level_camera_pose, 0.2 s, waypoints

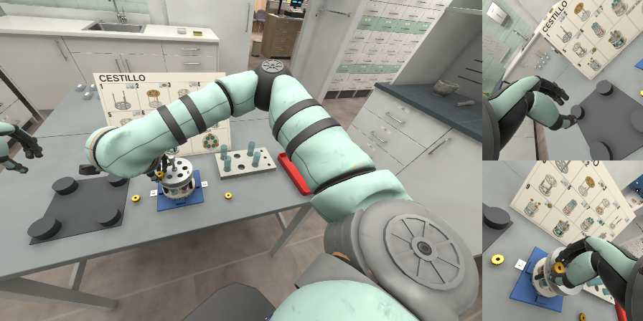R -190 379 297, -1 100 0, -1 0 100, 20, tips 14 23 104, 20 55 105, 5 56 104. L -417 292 243, 0 100 0, 30 0 -95, 29, tips 12 -19 104, 20 -61 105, 5 -61 105. Base. Camera 495, 7 71 70, 100 -9 0
R453595324499600500499500600020t500500500i500500500m500500500 L396573311500600500530500405029t500500500i500500500m500500500 B500500500

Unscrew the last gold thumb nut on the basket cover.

R452595324500600500508500600019t500501500i500501500m500500501 L396573311500600500530500405030i500499500m500501500
